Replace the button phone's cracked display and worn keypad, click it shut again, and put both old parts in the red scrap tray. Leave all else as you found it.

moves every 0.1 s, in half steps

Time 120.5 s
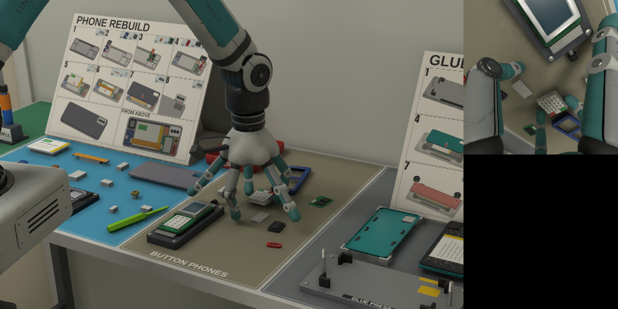C523 R502653569500600501555499583086t500450646i609465633m530541646r470542646l387463629e449514528

Rt500510497m493491497r506491498
Rt500501500m499499500r500499500
Rt500505500i502499498m497496500r503496500l502501502
Ri499500501l505502505
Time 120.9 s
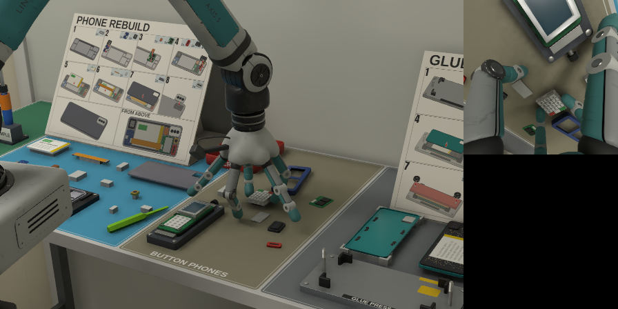C523 R502653569500600501555499583073t500457646i609465633m527536646r473536646l388463630e449514528

Rt500508498i497501503m495494499r505494499l506502505
Ri497501503l506502505
Rt500503498i497501503m496497498l505502504
Ri497501502l506502505
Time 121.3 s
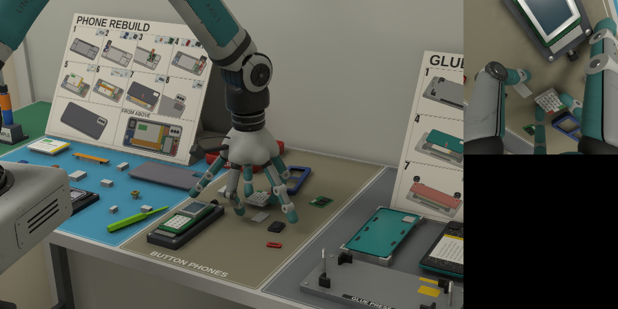C523 R502653569500600501555499583063t500463644i605466636m525532645r474532646l395466636e449514528

Rl506502505
Ri498501501l504501503
Ri496501503l500500499
Ri495502503
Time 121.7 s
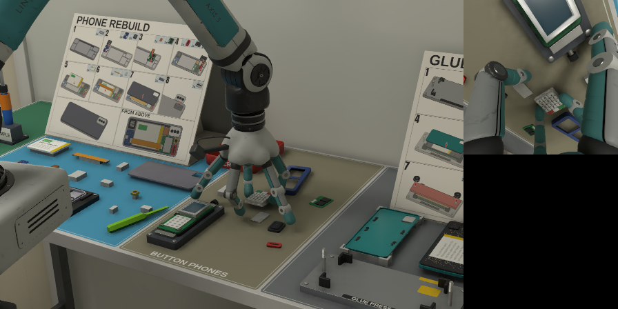C523 R502653569500600501555499583063t500463643i601467639m525531645r474532645l401468640e449514528

hold
hold
Ri497501502
hold
hold
hold
R499500497
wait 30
R498496499
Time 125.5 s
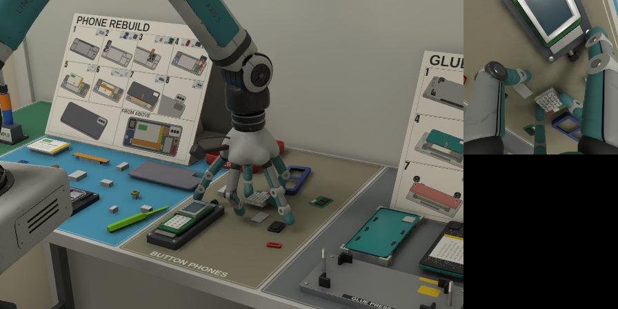C523 R502653569500600501555499583063t500463643i598469641m525531644r474532645l401468641e449514528

R498492499
R501486498
R501482498r503499499
R498480499
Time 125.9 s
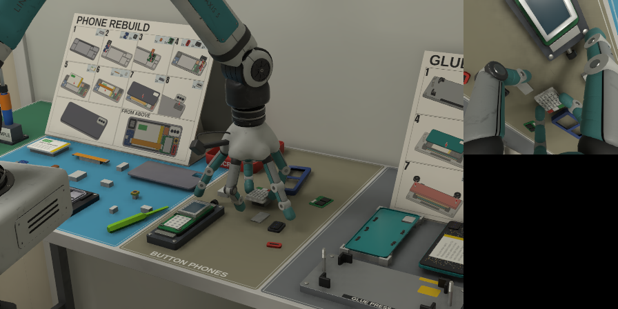C523 R502651569500600501555499583062t500463643i596469642m524531644r475531645l401468641e448512527

R498482499
hold
hold
hold
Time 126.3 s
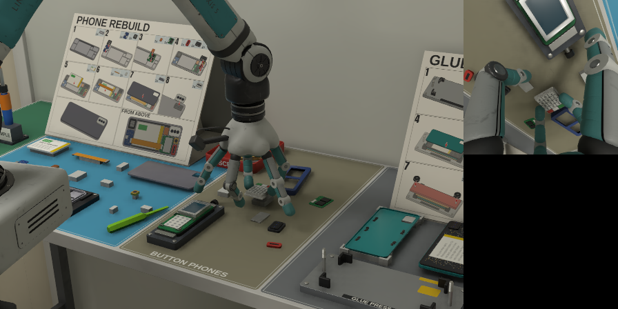C523 R502649569500600501555499583062t500463643i596469642m524531644r475531645l401468641e447511527

R493478495
R484460489
R459456472
R436468456
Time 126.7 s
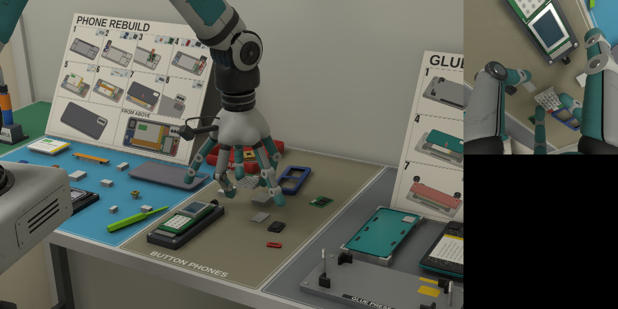C523 R496642565500600501555499583062t500463643i596469642m524531644r475531645l401468641e442506523

R418482446500498500500
R412494441
R410498440498498499500
R410502440
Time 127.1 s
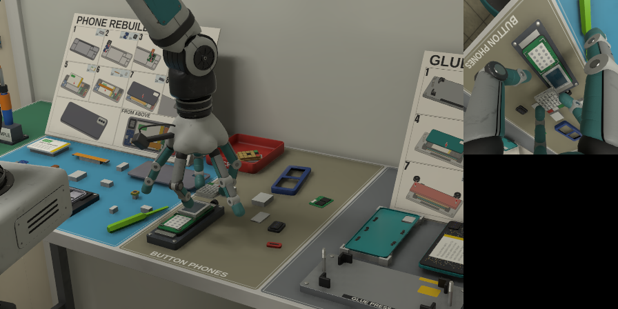C523 R478641553501600501554499584062t500463643i596469642m524531644r475531645l401468641e430498515

R417510445500498500500
R431520452
R458528469
R481530485
